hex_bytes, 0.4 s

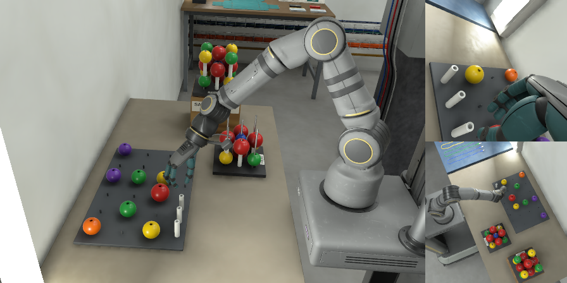R -56 643 828, 0 100 0, -85 0 -53, 22, tips 12 22 105, 18 57 105, 4 57 105. Base. Camera 747, 2 53 85, 100 -4 0

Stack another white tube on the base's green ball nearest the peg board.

8078009B7800800800BCA8008158008007F17FC8007EC800800800800
